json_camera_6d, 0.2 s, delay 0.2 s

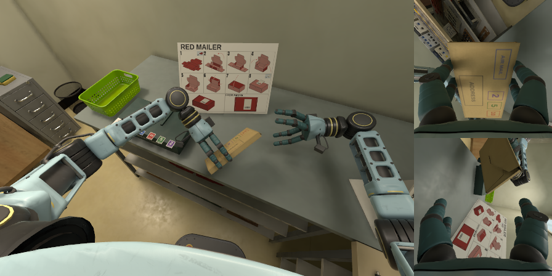R 244 -31 569, -95 2 33, -28 -53 -80, 112, tips 19 -69 130, 19 69 130, -19 69 129, -19 -69 130. L 42 56 542, 60 77 22, -12 -19 97, 96, tips 18 56 132, 19 -56 132, -19 -56 133, -19 56 132. Base. Head 10 54. Camera 1394, 0 -58 -81
{"right": {"position": [0.244, -0.031, 0.569], "rotation": [-0.158, 0.846, -0.509, -0.285, -0.532, -0.797], "gripper": 0.112, "thumb": [0.019, -0.069, 0.130], "index": [0.019, 0.069, 0.130], "middle": [-0.019, 0.069, 0.129], "ring": [-0.019, -0.069, 0.130]}, "left": {"position": [0.042, 0.056, 0.542], "rotation": [-0.791, 0.611, 0.028, -0.115, -0.194, 0.974], "gripper": 0.096, "thumb": [0.018, 0.056, 0.132], "index": [0.019, -0.056, 0.132], "middle": [-0.019, -0.056, 0.133], "ring": [-0.019, 0.056, 0.132]}, "base": [0.000, 0.000, 0.000], "head": [0.181, 0.949]}

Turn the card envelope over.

{"right": {"position": [0.243, -0.031, 0.569], "rotation": [-0.158, 0.846, -0.509, -0.285, -0.532, -0.797], "gripper": 0.112, "thumb": [0.019, -0.069, 0.130], "index": [0.019, 0.069, 0.130], "middle": [-0.019, 0.069, 0.130], "ring": [-0.019, -0.068, 0.130]}, "left": {"position": [0.038, 0.050, 0.561], "rotation": [-0.910, 0.387, 0.150, -0.032, -0.427, 0.904], "gripper": 0.081, "thumb": [0.018, 0.050, 0.133], "index": [0.019, -0.044, 0.134], "middle": [-0.019, -0.047, 0.135], "ring": [-0.019, 0.046, 0.134]}, "base": [0.000, 0.000, 0.000], "head": [0.181, 0.949]}
